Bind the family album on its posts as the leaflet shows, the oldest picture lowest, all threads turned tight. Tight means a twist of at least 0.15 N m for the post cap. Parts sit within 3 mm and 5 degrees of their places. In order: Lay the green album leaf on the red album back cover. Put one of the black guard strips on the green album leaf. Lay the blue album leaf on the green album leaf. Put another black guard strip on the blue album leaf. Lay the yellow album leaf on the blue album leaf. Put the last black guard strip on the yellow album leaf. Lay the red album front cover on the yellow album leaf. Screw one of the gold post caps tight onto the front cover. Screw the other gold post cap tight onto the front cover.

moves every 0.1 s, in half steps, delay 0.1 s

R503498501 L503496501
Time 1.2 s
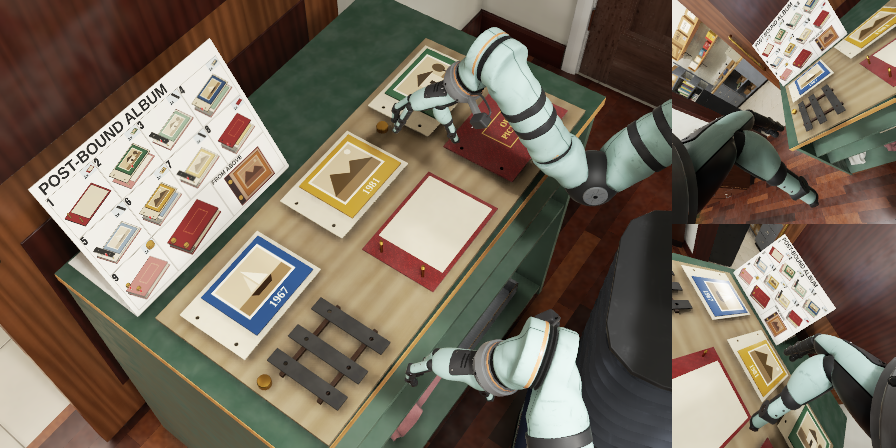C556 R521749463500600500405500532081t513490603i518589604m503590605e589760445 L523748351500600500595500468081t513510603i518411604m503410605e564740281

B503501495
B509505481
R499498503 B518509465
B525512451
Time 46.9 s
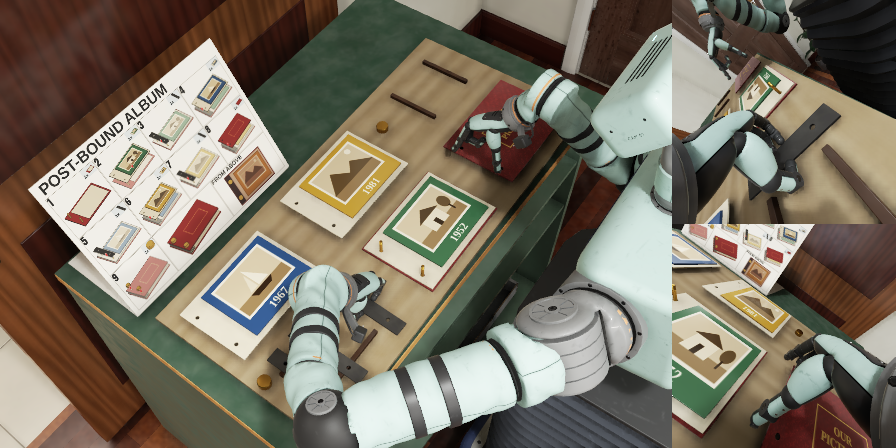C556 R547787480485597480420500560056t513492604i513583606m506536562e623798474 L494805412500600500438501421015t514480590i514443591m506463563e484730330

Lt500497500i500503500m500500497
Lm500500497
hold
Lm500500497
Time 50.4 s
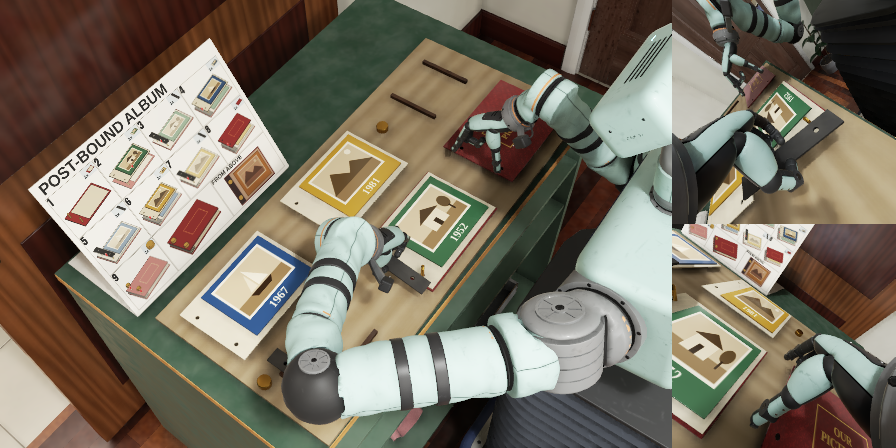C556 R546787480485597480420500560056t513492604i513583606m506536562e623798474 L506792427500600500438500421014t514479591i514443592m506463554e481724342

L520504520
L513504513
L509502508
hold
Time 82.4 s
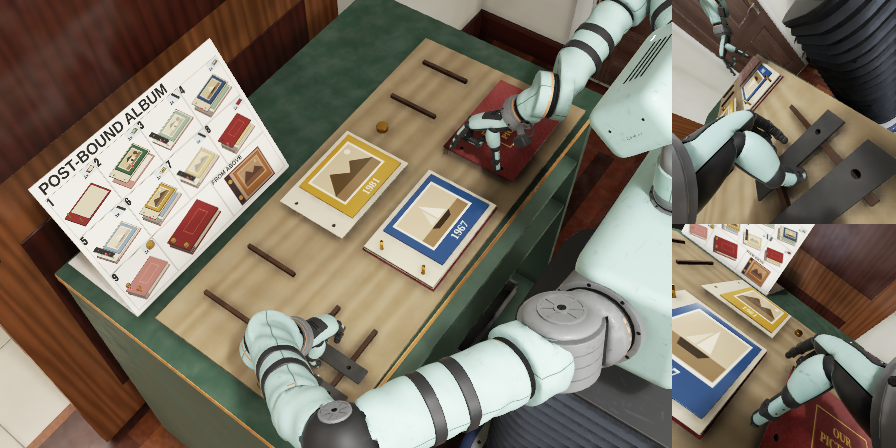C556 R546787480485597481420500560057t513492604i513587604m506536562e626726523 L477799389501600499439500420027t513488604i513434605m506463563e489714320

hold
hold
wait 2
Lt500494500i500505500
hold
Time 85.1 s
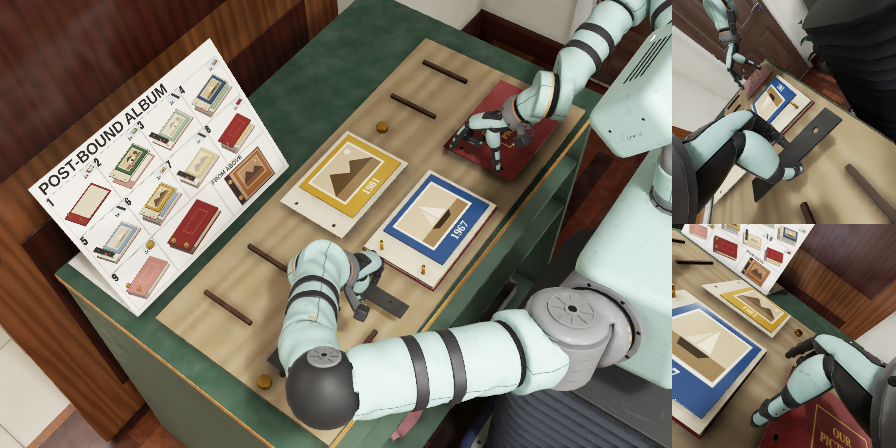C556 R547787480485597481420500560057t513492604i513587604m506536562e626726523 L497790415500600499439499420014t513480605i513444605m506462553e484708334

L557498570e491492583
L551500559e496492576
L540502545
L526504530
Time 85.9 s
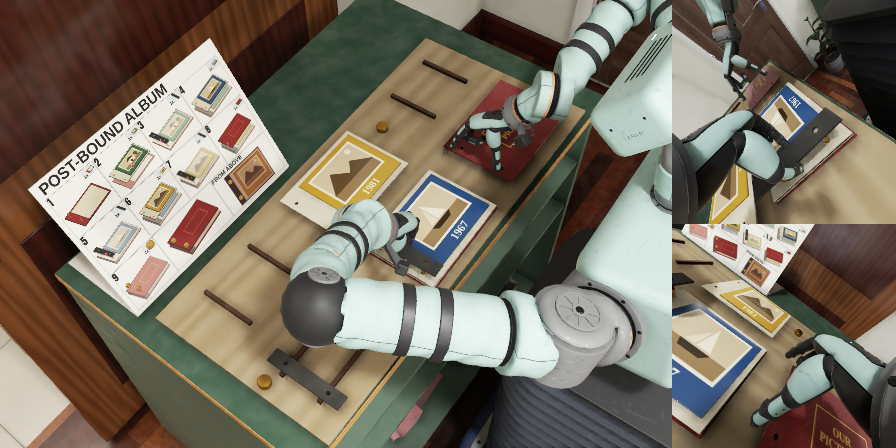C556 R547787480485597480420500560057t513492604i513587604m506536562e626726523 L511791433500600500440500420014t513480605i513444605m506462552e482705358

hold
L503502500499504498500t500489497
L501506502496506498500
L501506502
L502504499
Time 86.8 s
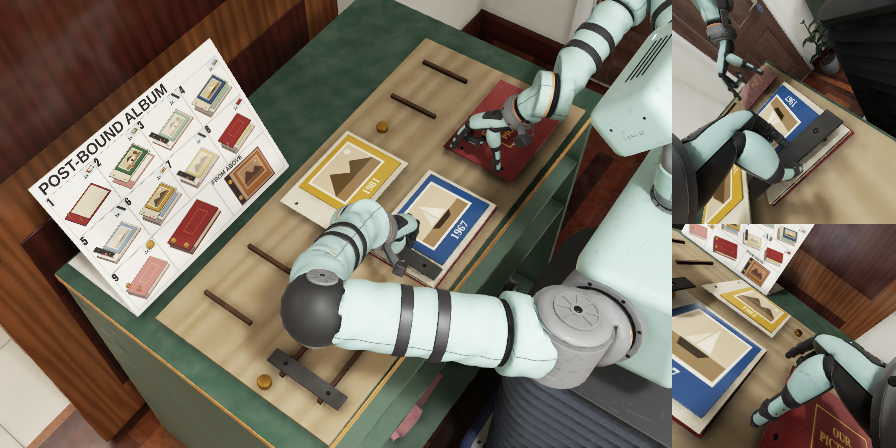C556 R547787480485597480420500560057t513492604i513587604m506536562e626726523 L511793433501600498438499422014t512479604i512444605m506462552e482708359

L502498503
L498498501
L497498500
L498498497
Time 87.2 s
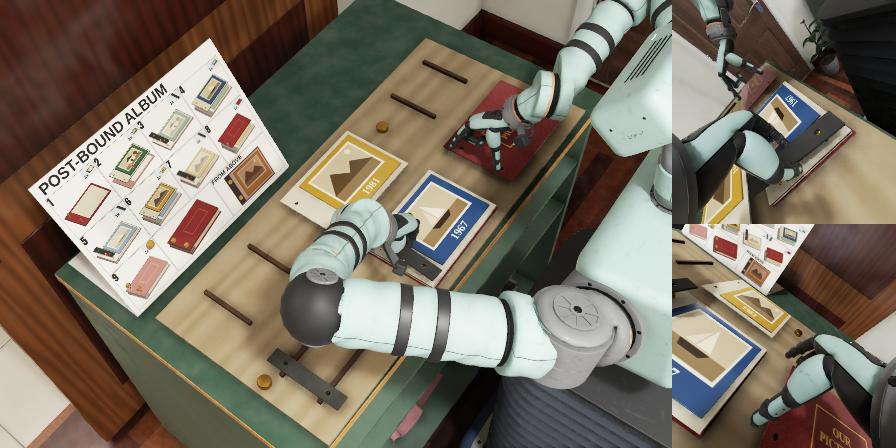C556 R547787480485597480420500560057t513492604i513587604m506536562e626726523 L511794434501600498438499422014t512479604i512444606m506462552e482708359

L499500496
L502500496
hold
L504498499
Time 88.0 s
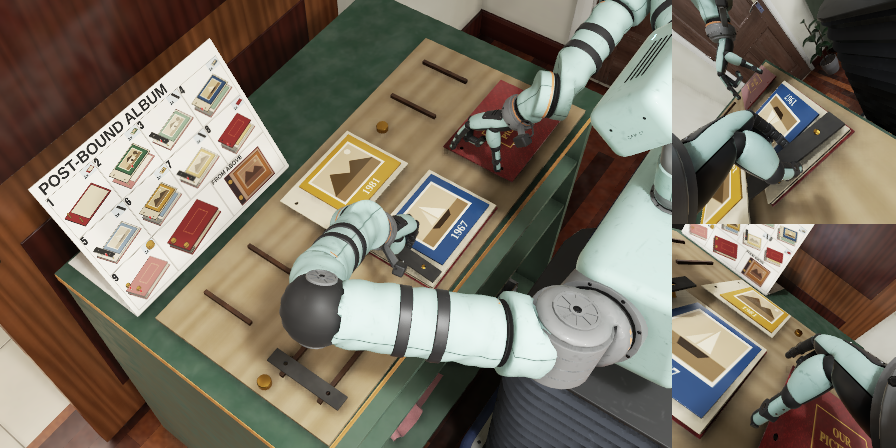C556 R547787480485597480420500560057t513492604i513587604m506536562e626726523 L511794434501600498438499421014t513479604i512444606m506462552e482708359

L502496499
L500490497500496500500
L502486496500492500500
L502490496500494500500
L500498497
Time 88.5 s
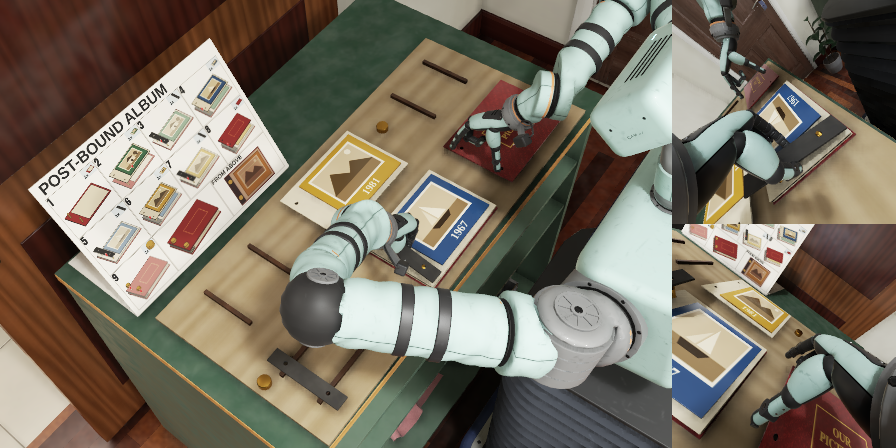C556 R547787480485597481420500560057t513492604i513587604m506536562e626726523 L511793433501600498441499419014t512479604i512444606m506462552e482707359

L502502499
L502502499
L502502499
L504500499
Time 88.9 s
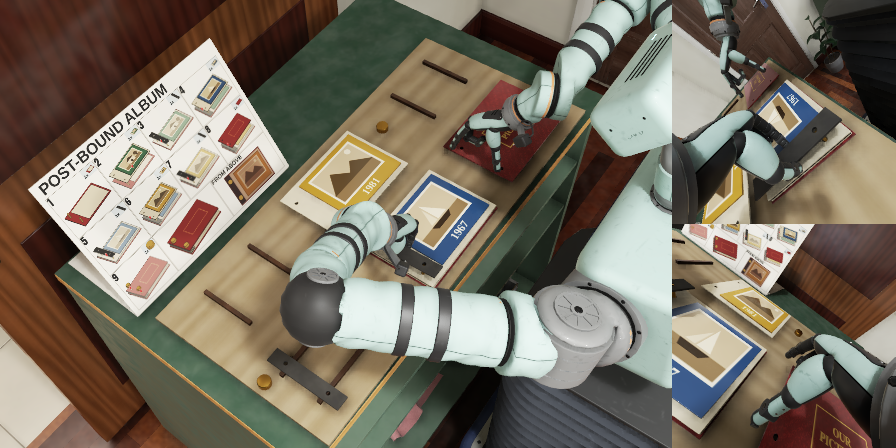C556 R547787480485597480420500560057t513492604i513587604m506536562e626726523 L511794433501600498441499419014t512479604i512444606m506462552e482707359

L503498500
L501498502
L497498500
L498498497
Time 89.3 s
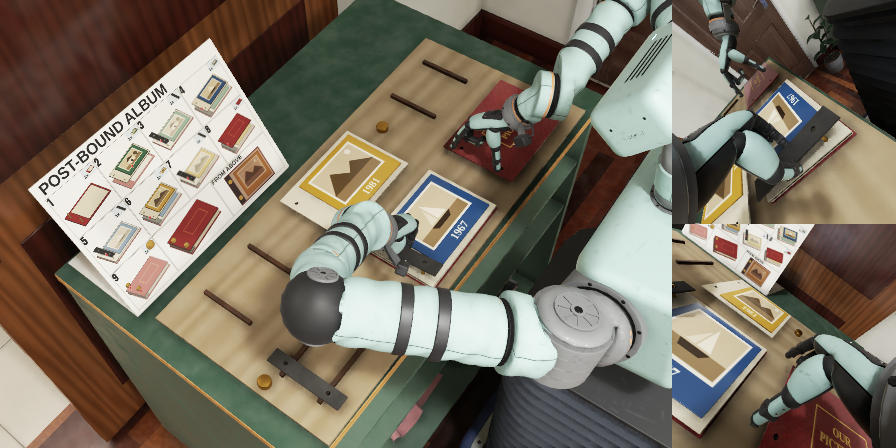C556 R547787480485597480420500560057t513492604i513587604m506536562e626726523 L511794434501600498441499419014t513479604i512444605m506462552e482707359

L501498494
L502498493
L504500495
L506500498
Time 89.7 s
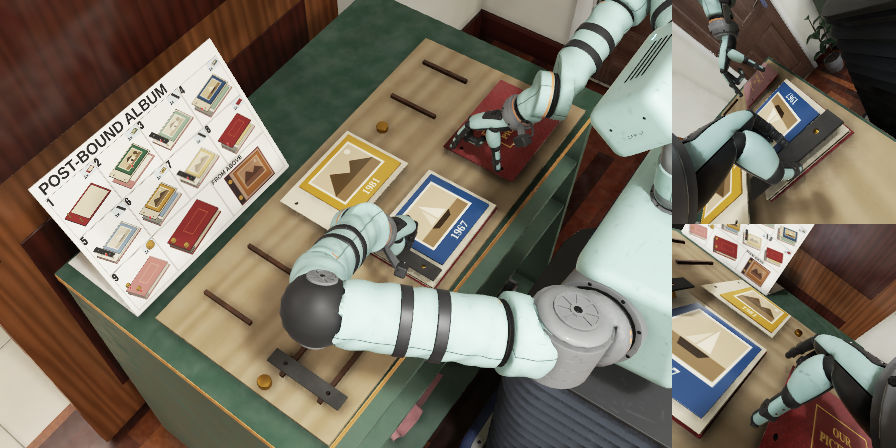C556 R547787480485597480420500560057t513492604i513587604m506536562e626726523 L511794433501600498441499419014t512479604i512444606m506462552e482707359

hold
L501498502
hold
L502498499
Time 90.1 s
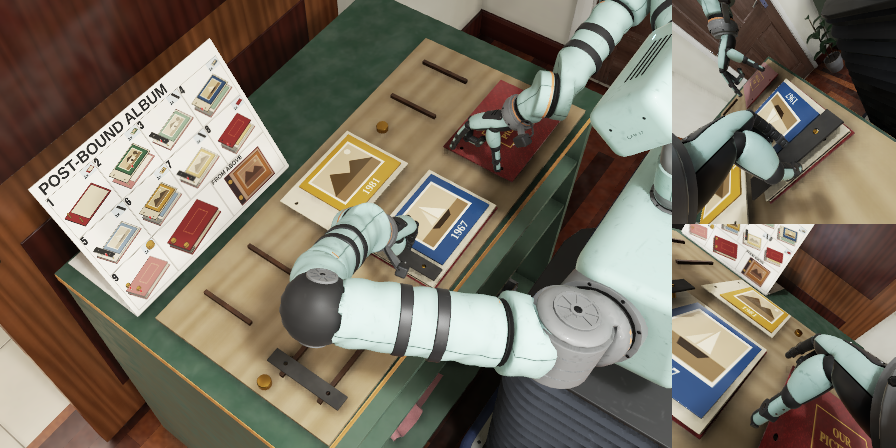C556 R547787480485597480420500560057t513492604i513587604m506536562e626726523 L511794433501600498441499419014t512479604i512444605m506462552e482707359

hold
hold
L500498500
hold
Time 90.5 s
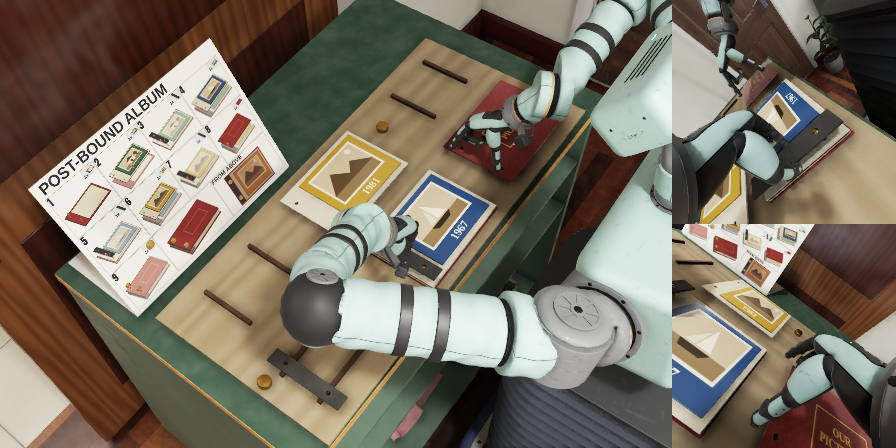C556 R547787480485597480420500560057t513492604i513587604m506536562e626726523 L511795433501600498441499419014t512479604i512444605m506462552e482708359

L500498497
L502500496
L502500496
L503500498
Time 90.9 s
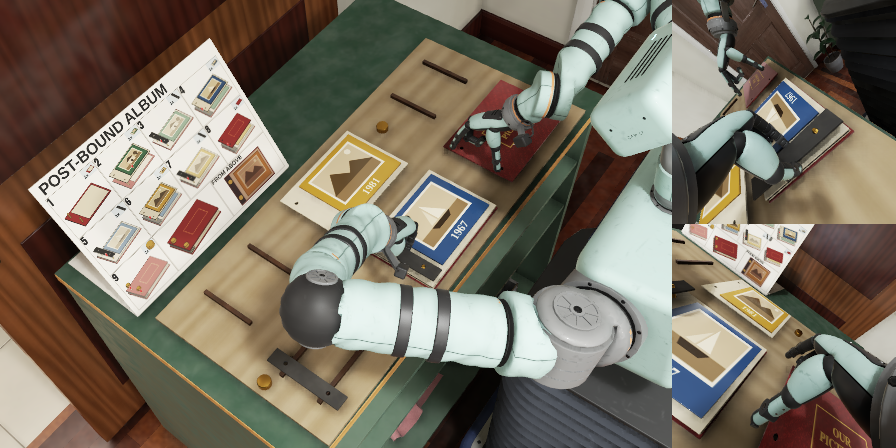C556 R547787480485597480420500560057t513492604i513587604m506536562e626726523 L511795433501600498441499419014t512479604i512444605m506462552e482708359

L504498499
L504498499
L502500499
L502502499
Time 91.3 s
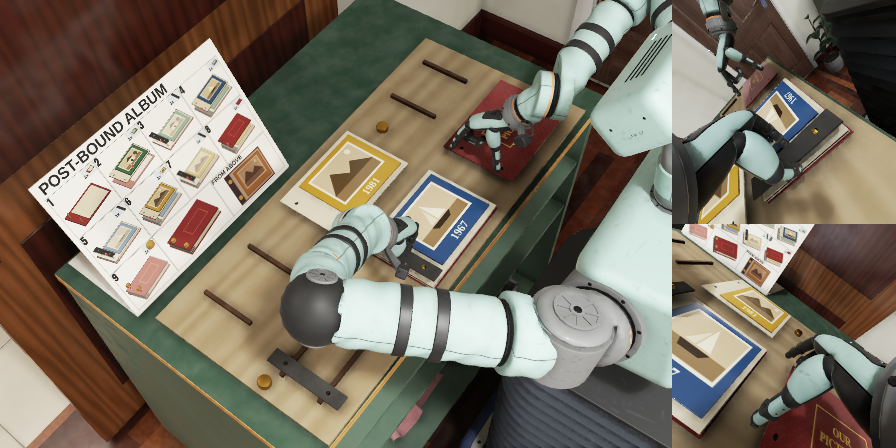C556 R547787480485597480420500560057t513492604i513587604m506536562e626726523 L511795433501600498441499419014t512479604i512444605m506462552e482708359

L502502499
Le501502507
hold
hold
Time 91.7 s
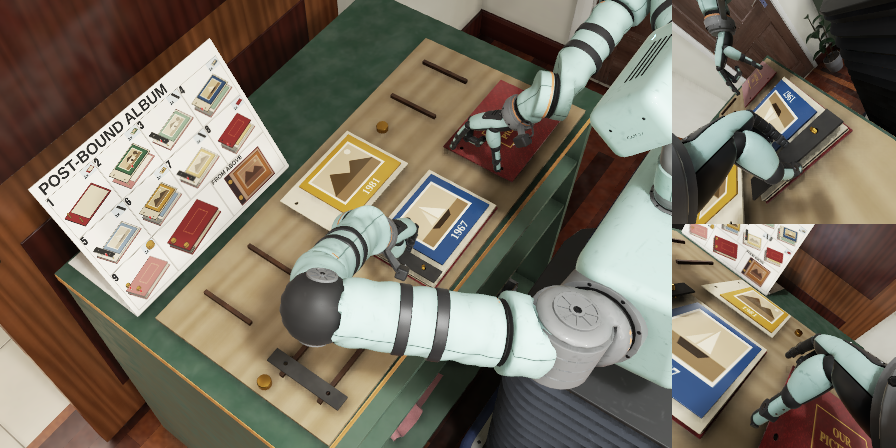C556 R547787480485597480420500560057t513492604i513587604m506536562e626726523 L511796433501600498441499419014t512479604i512444605m506462552e482708360

L502500499t502490498i502511497
L502504499
L502504499
L500504497
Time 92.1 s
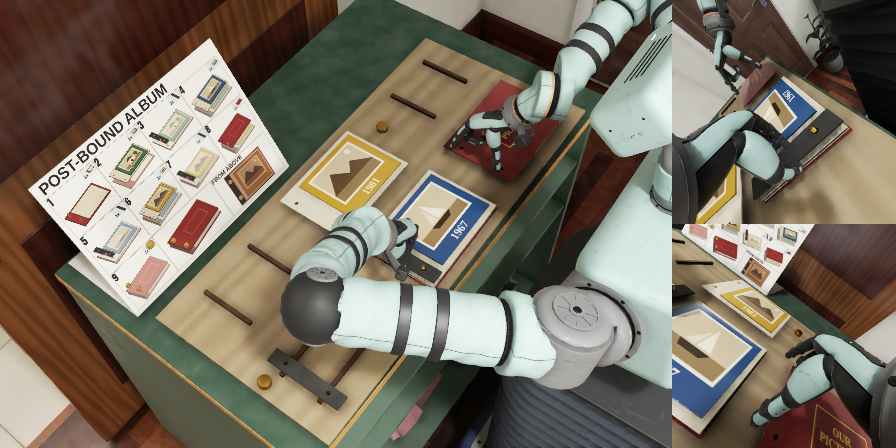C556 R547787480485597481420500560057t513492604i513587604m506536562e626726523 L511797433501600498441499419014t513480604i513444605m506462552e482709360

hold
hold
L502500499t501495499i501505499
Lt500499500i500501500
Lt500501500i500499500
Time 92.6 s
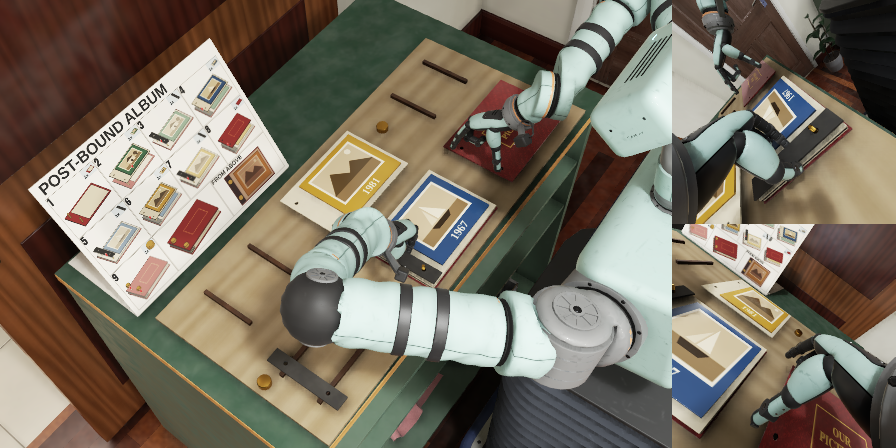C556 R547787480485597480420500560057t513492604i513587604m506536562e626726523 L511797433501600498441499419014t513480604i513444605m506462552e482709360

Lt500501500i500498500
Lt500501500i500497500
Lt500502500i500496500
Lt500505500i500491500m500501504
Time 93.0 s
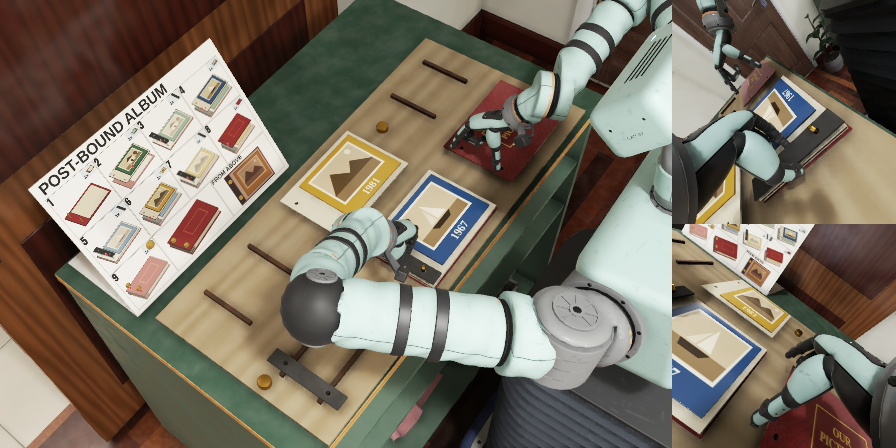C556 R547787480485597480420500560057t513492604i513587604m506536562e626726523 L511798433501600498441499419017t513482604i513444605m506462552e482709360

Li500490500m500502506
Lt500502500i499490500m500501507
Li499492500m499500505
L502496499t500499500m499500504
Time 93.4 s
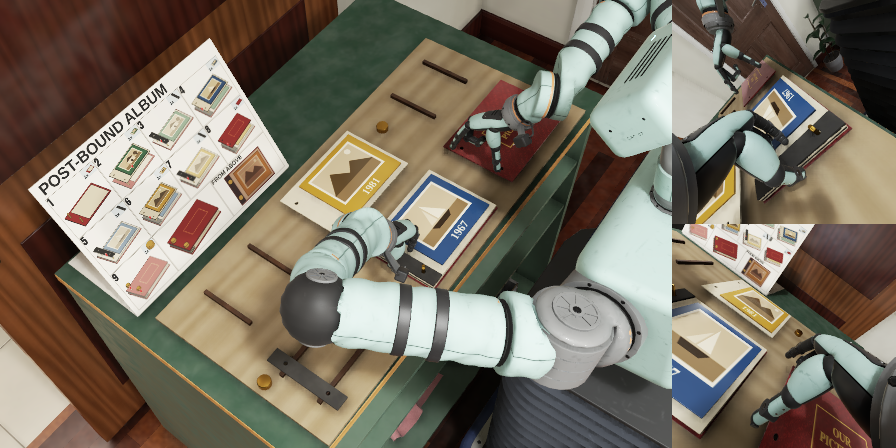C556 R547787480485597481420500560057t513492604i513587604m506536562e626726523 L511798433501600498441499419024t513486604i513436605m506464558e482709360

L502492499i499496501
L502478499m500500502
L502462499i500499501
L503458498i501503500
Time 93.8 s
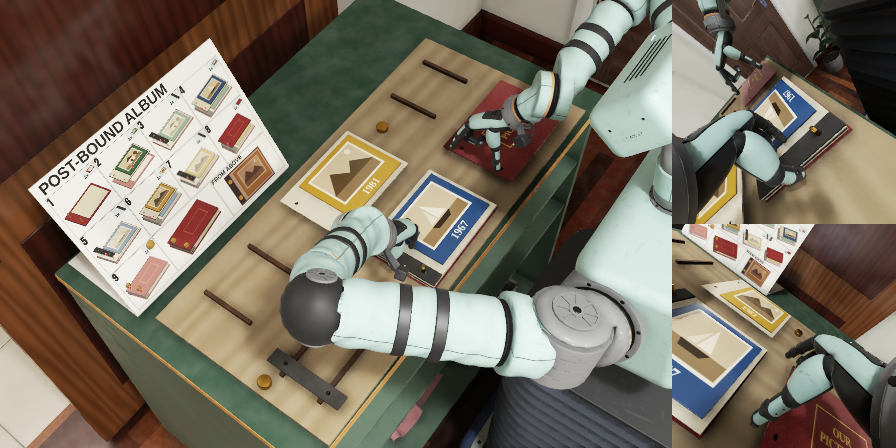C556 R547787480485597480420500560057t513492604i513587604m506536562e626726523 L511796433501600498441499419026t513486604i512431605m505464562e482708360

L503464498i501505500
L502474499
hold
hold
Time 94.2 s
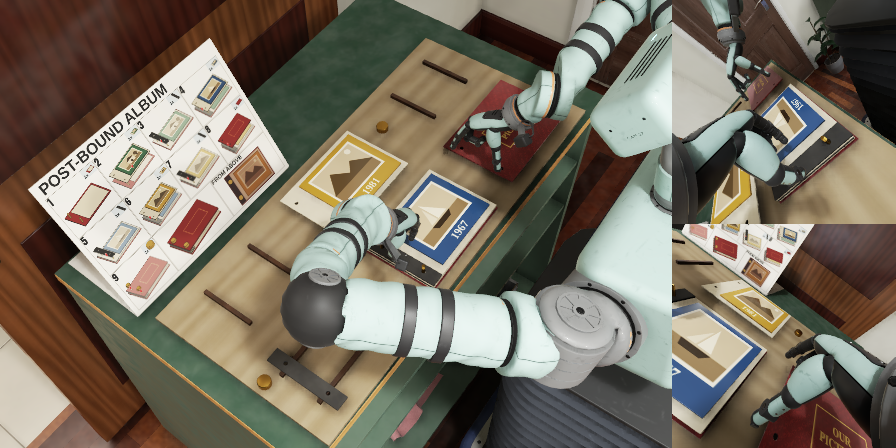C556 R547787480485597481420500560057t513492604i513587604m506536562e626726523 L511788433501600498441499419024t513486604i513435606m505463562e483704357

hold
hold
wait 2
Le492534483
Le488558471
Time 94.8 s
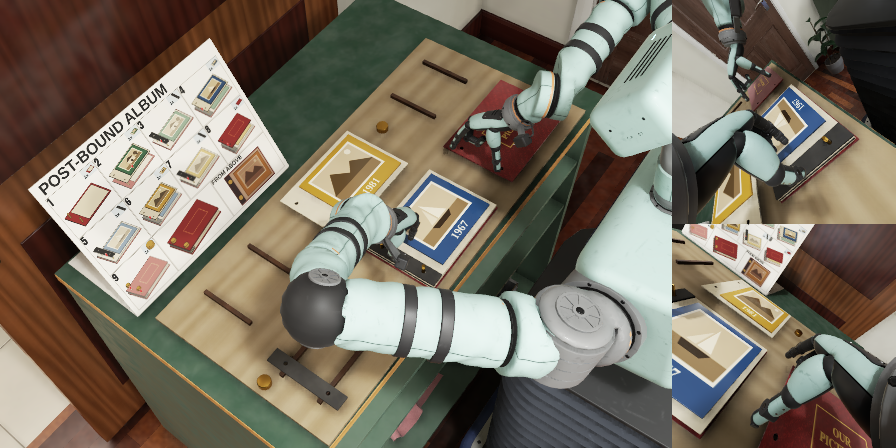C556 R547787480485597480420500560057t513492604i513587604m506536562e626726523 L511788433501600498441499419023t513486604i513436606m505463562e483704357

L500498497e489568470
Le492574473
Le496576475
Le500578477
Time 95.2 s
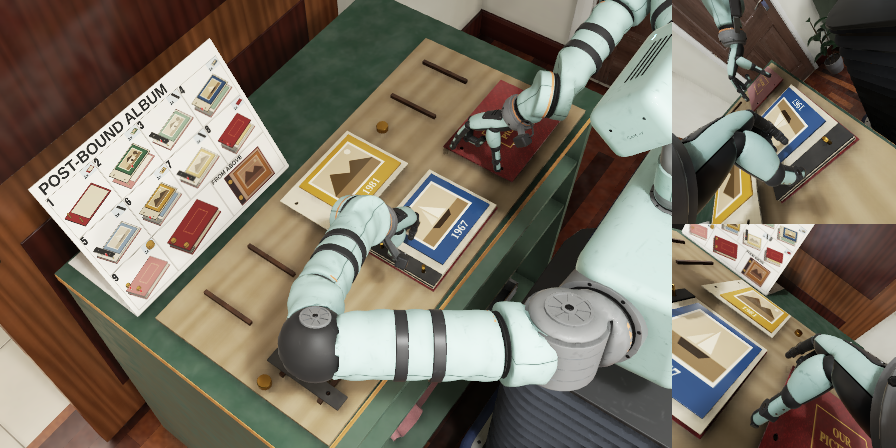C556 R547787480485597480420500560057t513492604i513587604m506536562e626726523 L511788433501600498441499419023t513486604i513436606m505463562e480718350

Le504578482
R502498499 Le507580487
R497498500 L498498501502496499500t500505500i500495500e511572491
R491496505 L491498505500488497500t500510500i500490500e509546495
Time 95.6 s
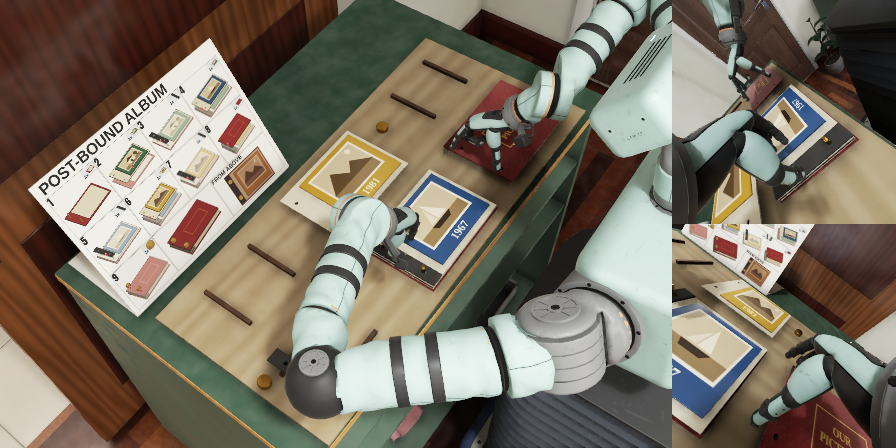C556 R547787480485597480420500560057t513492604i513587604m506536562e626726523 L511788433501600498441499419023t513486604i513436606m505463562e481735346

R482498509 L482498509500478497500t500515500i500485500
R469498516 L468496515502464496500t500518500i500483499
R462498522500500500500 L459494519502454493500t500514499i500487498
R457498523 L455494520501450492500i500493499
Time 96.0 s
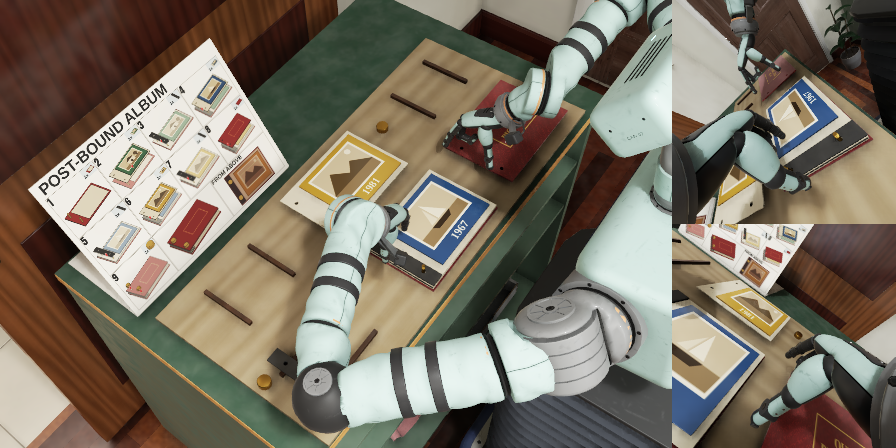C556 R542787483485597480420500560057t513492604i513587604m506536562e623726523 L506788435504600499456501410045t513500605i513421606m505463562e482740344

R456498524 L453496521502448493500
R456496524e469498496 L453496521502446493500
R456498524 L453496521502446493500
R454500526 L453498521502446493500
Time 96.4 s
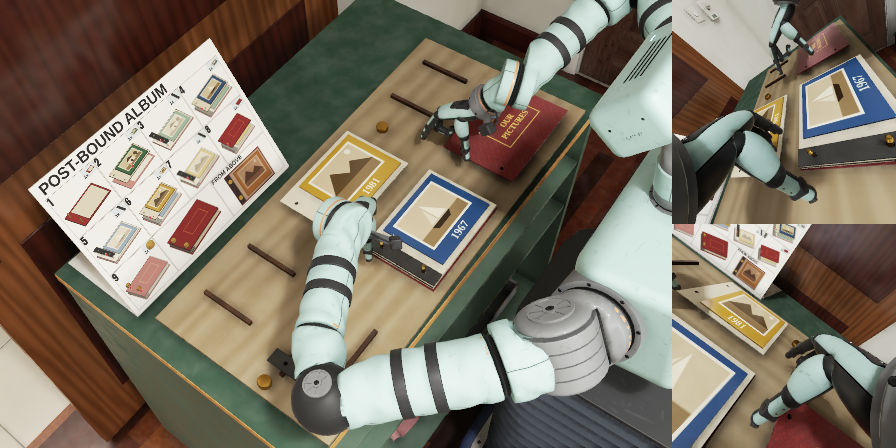C556 R532787488486597480420501560057t513492604i513587604m506536562e618726523 L496788440511599503495503400057t513508604i513413605m505463562e482739343

R452502527 L450502524502446493500
R449506529 L448504525502446493500
R448508530 L444508526502446493500
R448510530 L444510526502448493500
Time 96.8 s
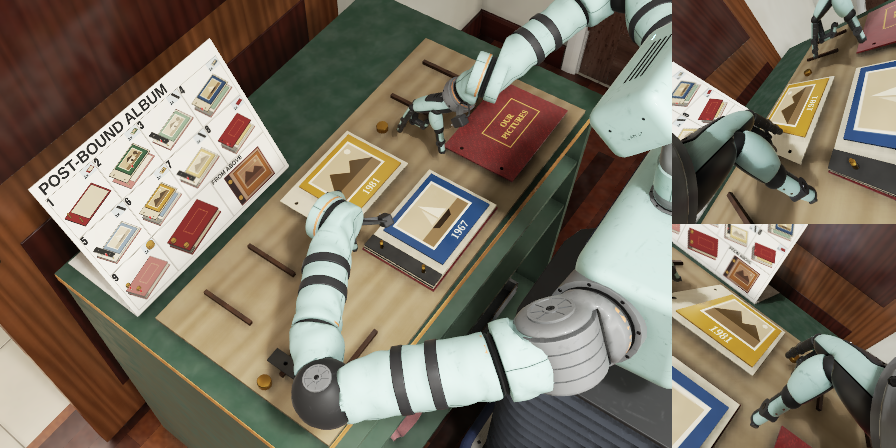C556 R521789494486597480420501560057t513492604i513587604m506536562e611727522 L484788446515598509536503407057t513508604i513413605m505463562e482740346

R448510530 L445510527501448494500
R451510528 L448510525501450494500
R457508523 L456508522502456496500
R469504516e471502489 L469506516502468499500
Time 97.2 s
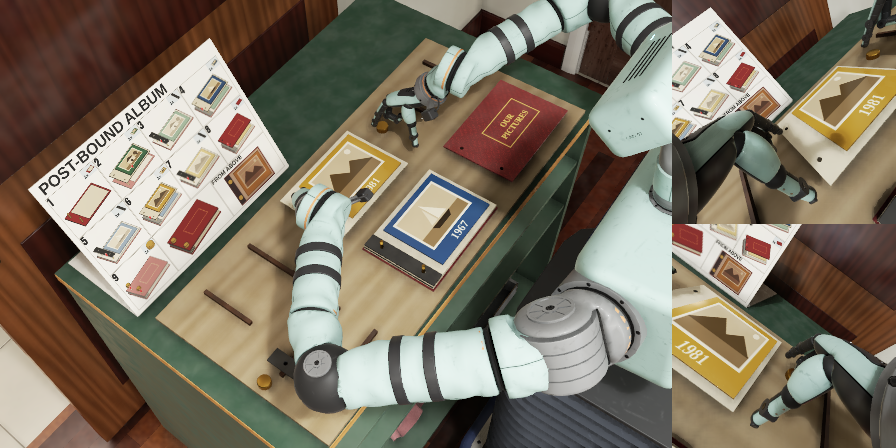C556 R509792501486597480420501560057t513492604i513587604m506536562e603730519 L471791452516597516569500428057t513508604i513413605m505463562e483744353

R485500509 L483502508502482499500
R497498502 L496498501500492500500
hold
hold
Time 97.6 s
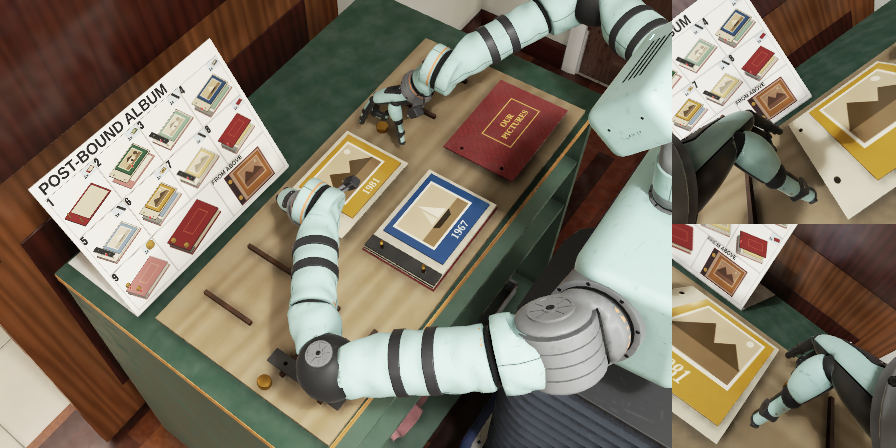C556 R504793504486597480420500560057t513492604i513587604m506536562e599730518 L466793454515597519580499440057t513508604i513413605m505463562e483745357

hold
hold
R500508497500502500500 L503508500
R499520496 L503520500
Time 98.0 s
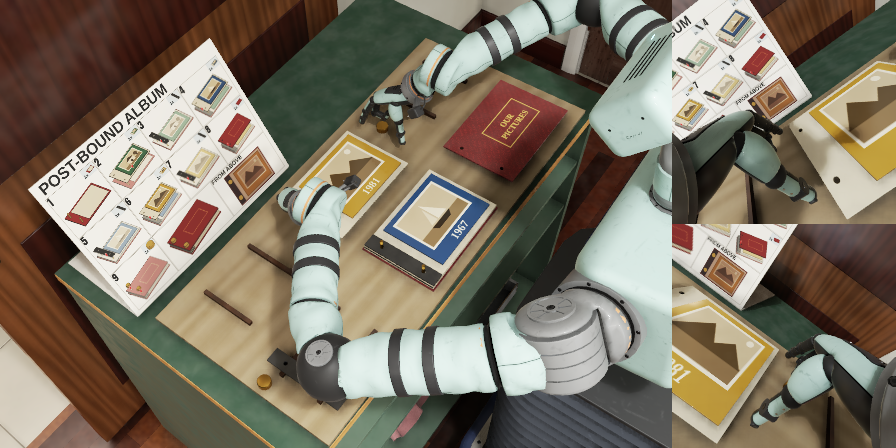C556 R504793504485597480420500560057t513492604i513587604m506536562e599731518 L466793454515597519580500440057t513508604i513413605m505463562e483745357

R499528496 L502526503
R499530496 L502528503501502502500
R499524496 L504524502
R499514496 L506516501500500500500
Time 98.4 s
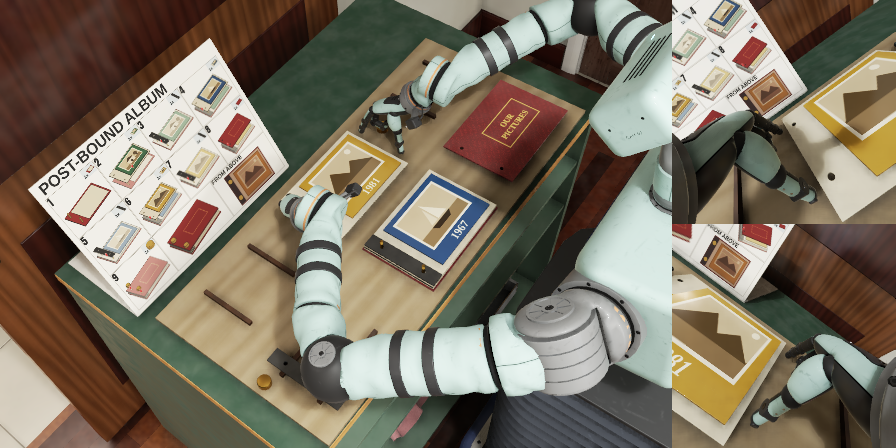C556 R503800503486597480420500560057t513492604i513587604m506536562e598735517 L467800455515597519579500439057t513508604i513413605m505463562e484749358

R500504497 L502506499
hold
hold
hold
R500498497 L504496502
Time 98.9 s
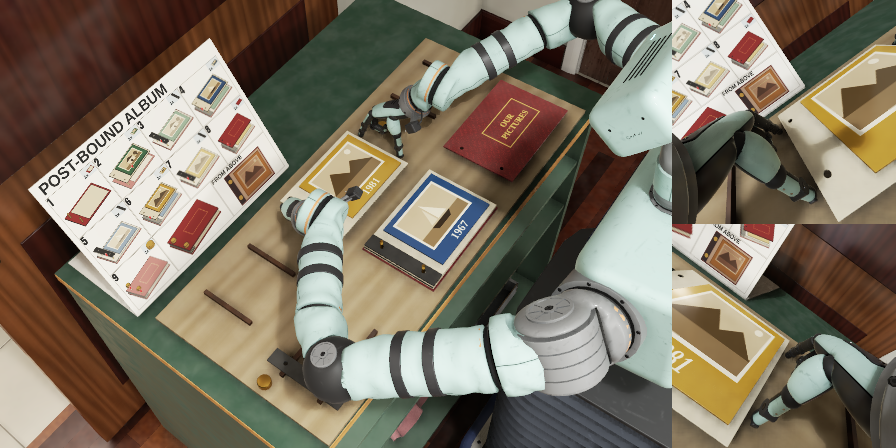C556 R503801503485597480420500560057t513492604i513587604m506536562e597736516 L467801455515597519579500439057t513508604i513413605m505463562e485750358

R498498494 L506496505
R495496491 L508496507
R495496491 L508496507
R497494492 L506494505
